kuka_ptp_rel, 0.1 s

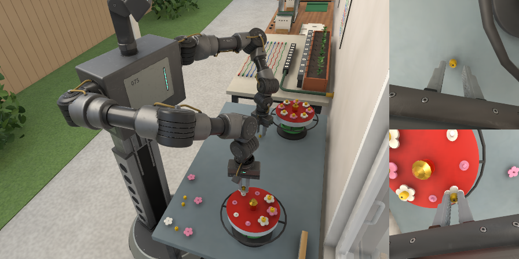R joints 96 -10 -119 74 -62 13 57, 529 29 981, 0 0 -100, -88 -48 0, 14. L joints 72 71 -119 104 -46 -15 22, 337 500 834, -1 0 -100, 99 -11 0, 31. Torso joints 854. Base. Camera 884 -545 1805, -56 55 -62, 75 65 -10

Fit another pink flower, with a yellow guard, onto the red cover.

R: PTP_REL {A1 -0.37, A2 0.03, A3 -0.16, A4 -0.13, A5 0.18, A6 -0.28, A7 -0.11}
R: GRIP(0.3)
L: PTP_REL {A1 -0.94, A2 -0.55, A3 -0.07, A4 -0.66, A5 0.98, A6 -0.15, A7 -0.18}
L: GRIP(25.8)
